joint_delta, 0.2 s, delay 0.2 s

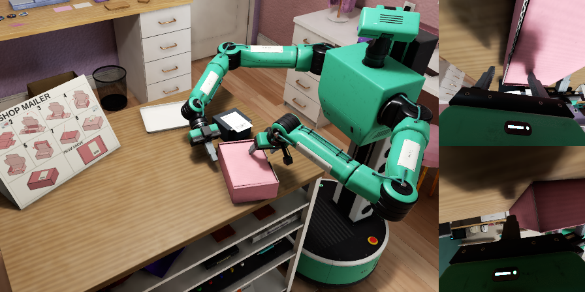R joints 89 32 -96 77 -33 50 -73, 693 -20 913, -3 87 -50, -100 -3 0, 0. L joints 90 40 -83 112 101 -67 149, 531 39 941, 2 -51 -86, 98 -18 13, 74. Torso joints 515. Base. Camera 1169 932 1864, -35 -68 -64, -90 44 3

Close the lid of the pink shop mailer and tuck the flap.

R500505501500500504499501 L507499506494512488497499 B500500500
